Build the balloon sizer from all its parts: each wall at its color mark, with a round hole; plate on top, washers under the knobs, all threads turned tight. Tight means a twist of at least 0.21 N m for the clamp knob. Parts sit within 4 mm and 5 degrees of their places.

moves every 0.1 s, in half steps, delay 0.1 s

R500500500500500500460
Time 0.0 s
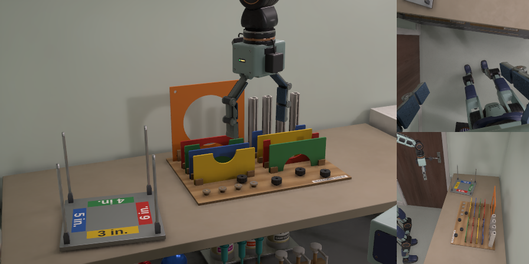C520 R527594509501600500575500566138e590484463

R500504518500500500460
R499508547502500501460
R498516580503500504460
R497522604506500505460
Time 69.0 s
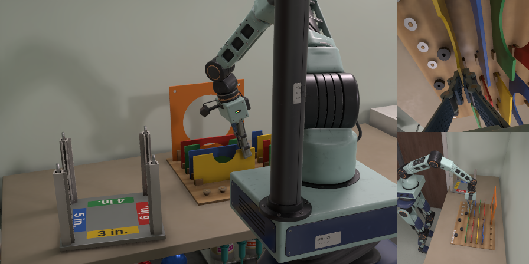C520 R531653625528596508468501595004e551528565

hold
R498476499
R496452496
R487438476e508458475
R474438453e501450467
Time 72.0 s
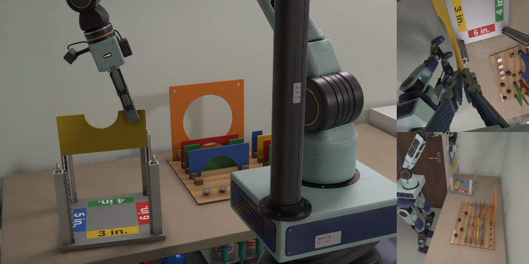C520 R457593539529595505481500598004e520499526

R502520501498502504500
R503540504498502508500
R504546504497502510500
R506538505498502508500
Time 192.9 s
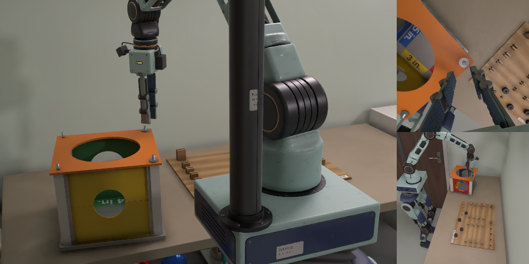C520 R463610592499600501529499596034e507502527

R591544474500514500500
R592562486498516499500
R588572499498516499500
R585578509498518499500
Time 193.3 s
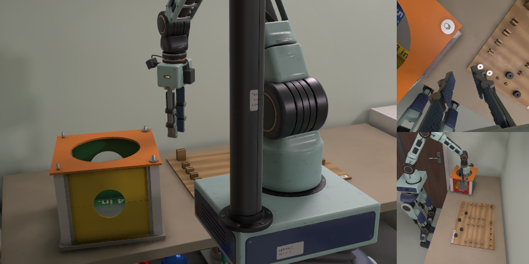C520 R483621587499600501539499592038e514497523

R580582520498518499500
R572582525500518500500
R568584530500518500500
R564582534500518500500
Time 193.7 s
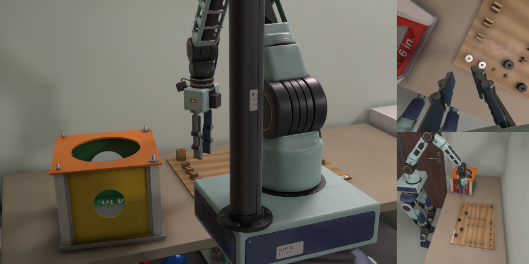C520 R500639592500600500552500586038e517502533

R555574534500516500500
R541560530501514498500
R528542521501510498500
R518526513
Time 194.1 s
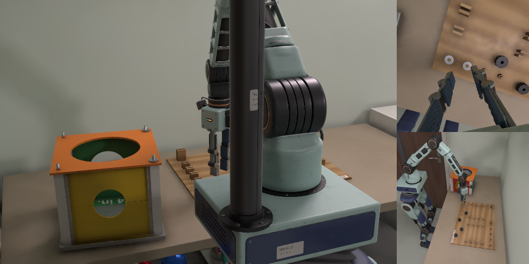C520 R511654598500600500561500579038e520512545

R510512507502502501500
hold
hold
hold
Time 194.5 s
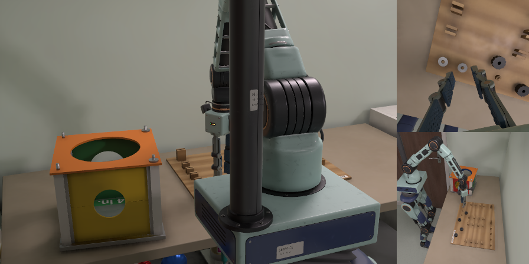C520 R513656599500600500562500578038e521515547

hold
R497526501
R497552501
R497556501
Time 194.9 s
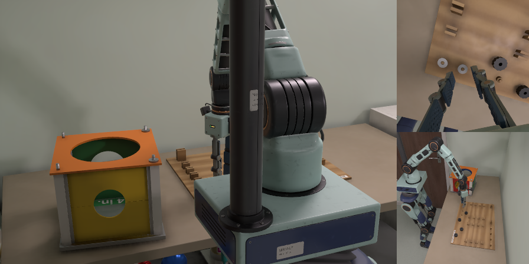C520 R512660599500600500562500578038e521516548

R500540500
R501520498
hold
hold
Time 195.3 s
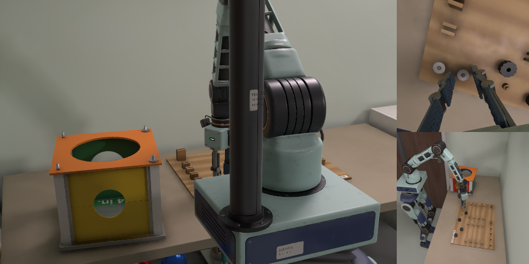C520 R512667599500600500562500578038e520522553

R500500500500500500462
hold
hold
hold
hold
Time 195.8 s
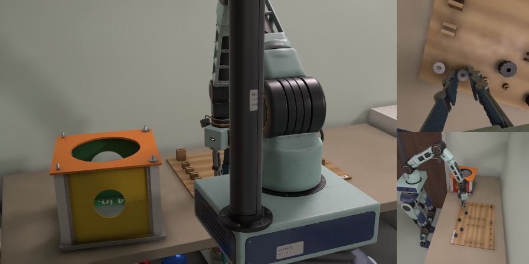C520 R512667599500600500562500578023e520522553

hold
hold
hold
R497472492
R495444479
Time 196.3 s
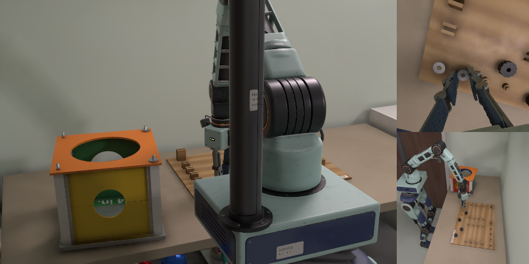C520 R512667599500600500562500578023e520522553

R483420458498502499500
R471410445498504499500
R459406439498504499500
R452408436498506499500
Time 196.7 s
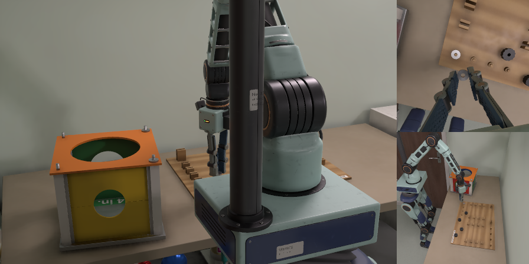C520 R508649590500600501564499577023e519509541

R444410434498506499500
R438414436498506499500
R434420436498508499500
R428426435497508501500
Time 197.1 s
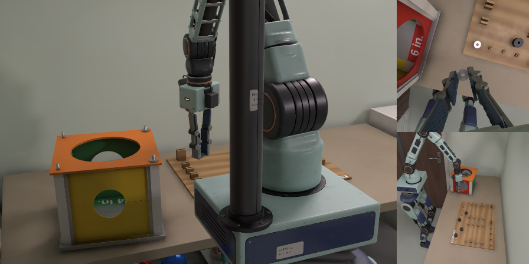C520 R495629576500600501567499574023e516495522

R420432436497508501500
R416438436498508499500
R411444437498508499500
R406452437497508501500
